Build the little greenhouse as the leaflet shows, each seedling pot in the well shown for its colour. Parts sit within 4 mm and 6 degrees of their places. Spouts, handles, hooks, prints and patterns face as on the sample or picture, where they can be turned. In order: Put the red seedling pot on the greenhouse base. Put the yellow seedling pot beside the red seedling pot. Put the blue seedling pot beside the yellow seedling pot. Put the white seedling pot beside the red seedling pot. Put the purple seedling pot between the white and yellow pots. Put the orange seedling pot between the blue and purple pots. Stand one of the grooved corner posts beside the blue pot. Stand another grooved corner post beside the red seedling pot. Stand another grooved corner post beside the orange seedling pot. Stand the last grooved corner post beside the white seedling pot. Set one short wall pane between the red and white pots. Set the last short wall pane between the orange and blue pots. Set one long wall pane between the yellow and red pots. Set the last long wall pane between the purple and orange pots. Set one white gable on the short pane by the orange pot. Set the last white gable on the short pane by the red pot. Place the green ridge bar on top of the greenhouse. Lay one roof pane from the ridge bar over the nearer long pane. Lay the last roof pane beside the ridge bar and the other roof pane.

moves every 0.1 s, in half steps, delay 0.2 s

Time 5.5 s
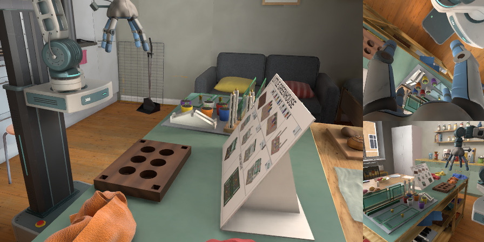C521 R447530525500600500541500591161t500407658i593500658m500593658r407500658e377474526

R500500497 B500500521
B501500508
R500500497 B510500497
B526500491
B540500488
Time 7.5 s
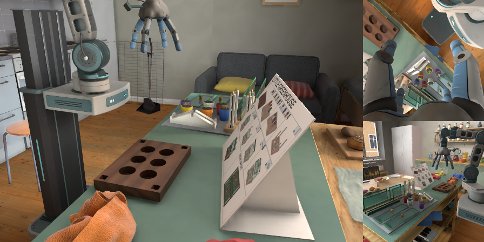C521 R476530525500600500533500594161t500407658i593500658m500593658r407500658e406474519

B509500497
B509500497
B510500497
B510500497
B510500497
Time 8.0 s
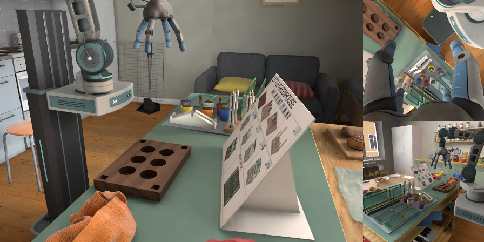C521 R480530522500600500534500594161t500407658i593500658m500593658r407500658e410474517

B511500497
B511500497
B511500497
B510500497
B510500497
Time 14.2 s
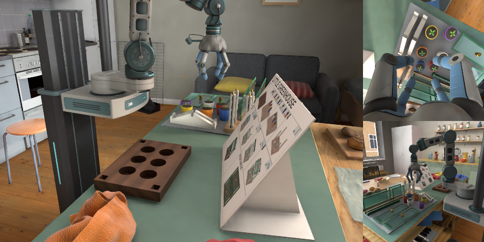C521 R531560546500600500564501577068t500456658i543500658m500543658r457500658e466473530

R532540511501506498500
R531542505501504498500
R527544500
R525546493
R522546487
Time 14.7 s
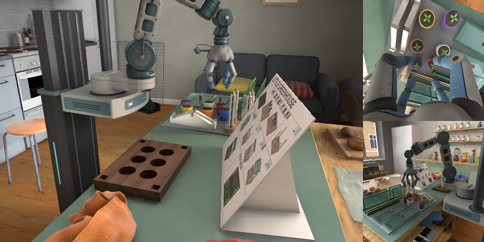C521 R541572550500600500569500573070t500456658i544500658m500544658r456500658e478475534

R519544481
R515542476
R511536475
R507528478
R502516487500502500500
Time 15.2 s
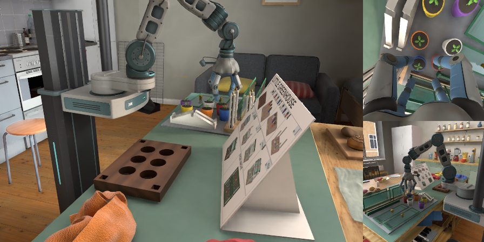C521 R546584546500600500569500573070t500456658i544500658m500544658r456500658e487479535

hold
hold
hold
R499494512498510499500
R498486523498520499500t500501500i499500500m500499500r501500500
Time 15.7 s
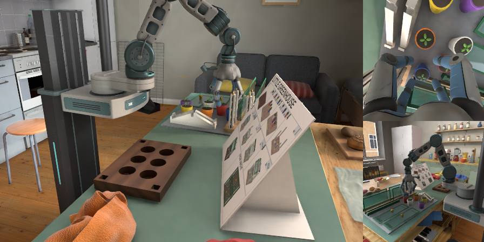C521 R547588543500600500569500572070t500456658i544500658m500544658r456500658e490480534

R496482532500528500500t500507498i490500498m500490498r510500498
R499484532500534500500t500503500i497500500m500497500r503500500
R499486529500538500500t500509498i487500497m500487497r513500497
R497488530500538500500t500499501i502500501m500502501r498500501
R497490530502536501500
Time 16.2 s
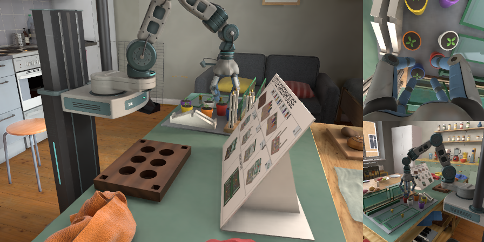C521 R547585549500600500582500558060t500460657i539500657m500539657r461500657e488479537

R497494530502536501500t500496501
R497502530500538500500
R497510530500536500500
R498522523500528500500
R499528514500520500500
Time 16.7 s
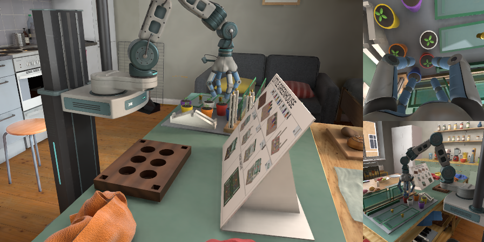C521 R546583557500600500596500527062t500459658i540500658m500540658r460500658e488478541

R499518504
R500506500501504498500
hold
R500500500500500500500
hold
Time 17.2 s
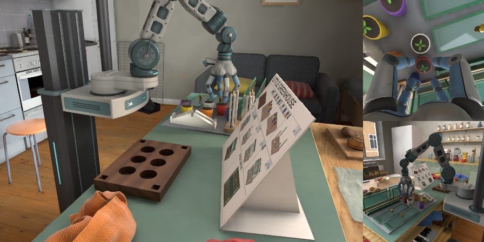C521 R546587560500600500599500511063t500459658i541500658m500541658r459500658e490479544

R500500500
R500506500
R500516500
R500532500
R500544500
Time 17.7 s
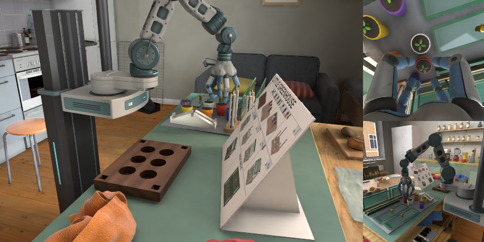C521 R546588560500600500599500511063t500459658i541500658m500541658r459500658e490479544

R500546500
R500536500
R499520502
R500508500
R500502500
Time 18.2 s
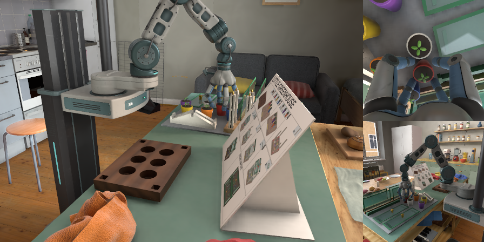C521 R546598560500600500599500511063t500459658i541500658m500541658r459500658e496482546

hold
Rt500505500i494500500m500494500r506500500
hold
Rt500505500i494500500m500494500r506500500
Rt500505500i494500500m500494500r506500500
Rt500505500i494500500m500494500r506500500
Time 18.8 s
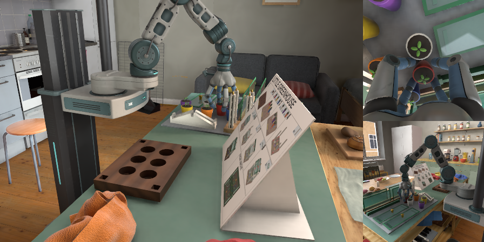C521 R546599561500600500599500511055t500463658i537500658m500537658r463500658e496483546

Rt500505500i494500500m500494500r506500500
Rt500501500i497500499m500497499r503500499
Rt500504498i493500497m500493497r507500497
Rt500507497i488500495m500488495r512500495
Rt500508496i486500494m500486494r514500494
Rt500508497
Ri487500495m500487495
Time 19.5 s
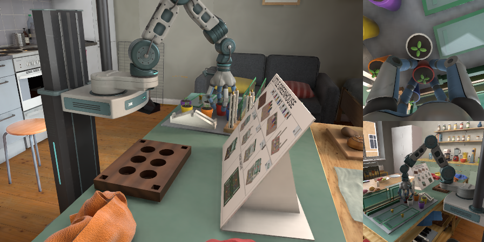C521 R546599561500600500599500511045t500468657i532500658m500532658r468500658e496483546

Rt500507498r513500495
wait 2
R500484500
R498464499
R496444492
R491434481
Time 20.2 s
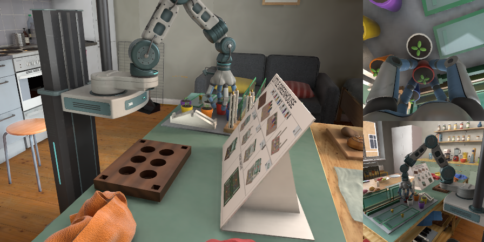C521 R546597561500600500599500511045t500468657i532500657m500532657r468500657e496482546

R485434467
R477440453
R469452440
R464464427
R458476415
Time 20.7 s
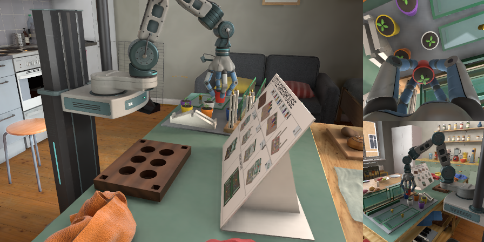C521 R542581553501600500599499511045t500468657i532500657m500532657r468500657e484477540

R454484404
R450490399
R449494398499498502500
R449498398
R449500398
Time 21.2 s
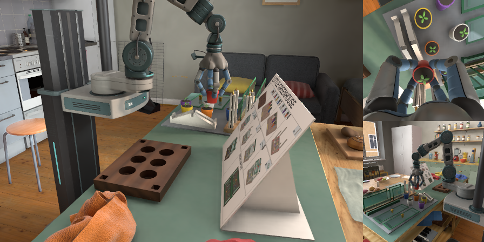C521 R530576529501600500599499511045t500468657i532500657m500532657r468500657e469474528

R449502398500500500500
R446502398
R446502398
R447502399
R447504399
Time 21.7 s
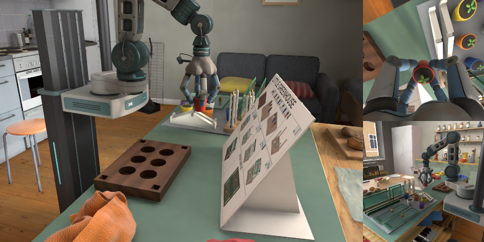C521 R517576502501600500599499512045t500468657i532500657m500532657r468500657e458473519

R447504399499498502500
R446506398
R445510400
R446514401
R448520405
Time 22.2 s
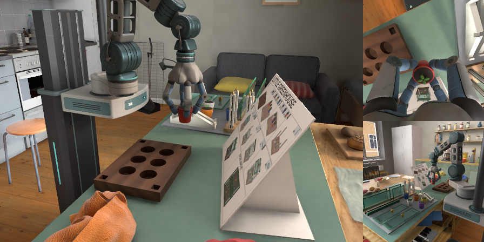C521 R504577478500600500599500513045t500468657i532500657m500532657r468500657e452473509

R454530417
R464536431
R478536456
R487534478
R496520492
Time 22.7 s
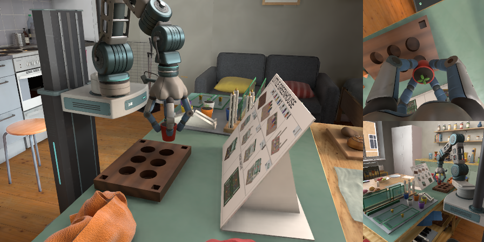C521 R491584454500600501599500513045t500468657i532500657m500532657r468500657e451475497

hold
hold
hold
hold
R499514502
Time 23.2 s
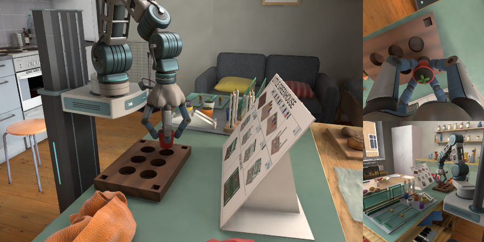C521 R490588452500600500599500513045t500468657i532500657m500532657r468500657e453476493

R499528502
R500540500
R501542498
R500536500
R500524500
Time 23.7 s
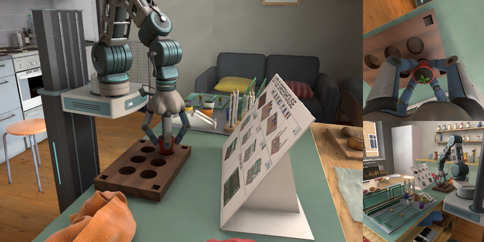C521 R490594452500600500599500513045t500468657i532500657m500532657r468500657e455478491

R499512502
hold
hold
Rt500505499i490500497m500490497r510500497
Rt500502500i497500499m500497499r503500499
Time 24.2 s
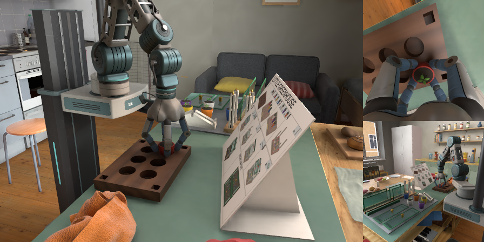C521 R490599452500600500599500513045t500468657i532500657m500532657r468500657e458479488

Rt500499500i501500500m500501500r499500500
Rt500497500i503500500m500503500r497500500
Rt500495500i505500500m500505500r495500500
Rt500489500i512500500m500512500r489500500
Rt500492500i509500500m500509500r491500500
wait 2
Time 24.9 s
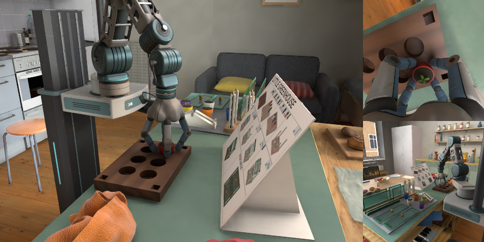C521 R490599452500600500599500513057t500462657i538500658m500538658r462500658e458479488

hold
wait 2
R500484500
R502466501i499500500m500499500r501500500
R502446504498498499500t500504499i493500498m500493498r507500498
R502436511500496500500t500501500i499500500m500499500r501500500e462482534
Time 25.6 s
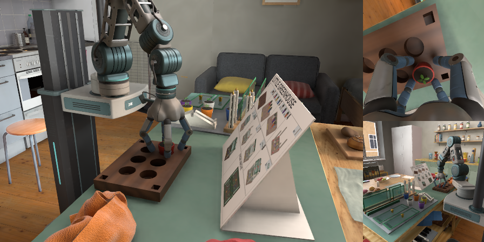C521 R490598452500600500599500513068t500457657i544500658m500543658r456500658e457479488

R505436531500494500500t500503500i495500499m500495499r505500499
R508442550500492500500t500499501i502500501m500502501r498500501
R513452574500490500500
R514464592502488501500t500499500
R516476603502486501500r499500500
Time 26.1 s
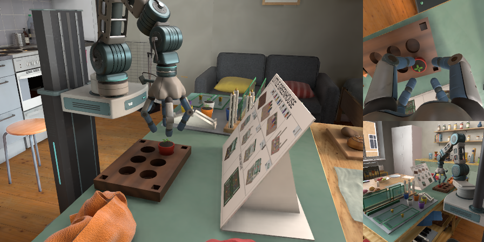C521 R491583458500600499599500517061t500459657i540500657m500540657r460500657e449474499

R517486612502484501500
R519492616502482501500
R519496616503482500500e474502528
R520498614503482500500e476502505
R519500613502482501500e485502489
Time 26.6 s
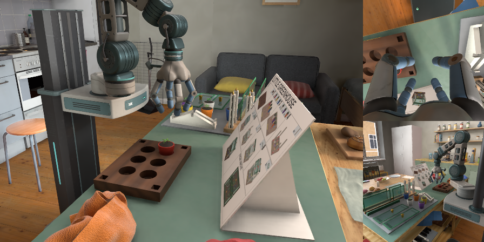C521 R495576485500600499595500530064t500458657i542500658m500542658r458500657e440473514

R520500614502482501500e500500483
R521504617503482500500e517498483
R521506617503482500500e534496488
R522508615503482500500e548496498
R522512615502484501500e559498511
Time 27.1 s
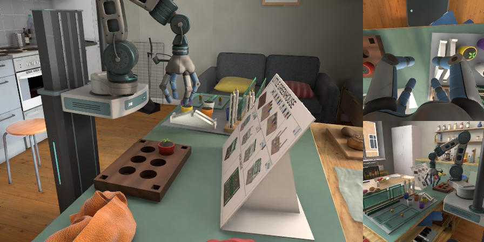C521 R500576515500600499589500545064t500458657i542500658m500542658r458500657e438473513

R521518613502486501500e565500526
R517528602503488500500
R516538586503490500500
R510540557
R507536528501496498500
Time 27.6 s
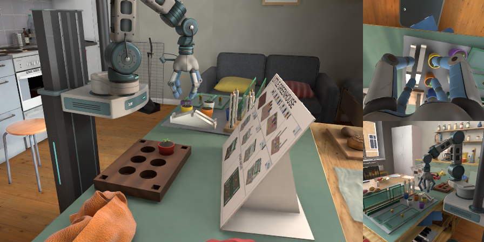C521 R505580544500600499582501557064t500458657i542500658m500542658r458500657e453473517

R501520508
hold
R500500500
hold
hold
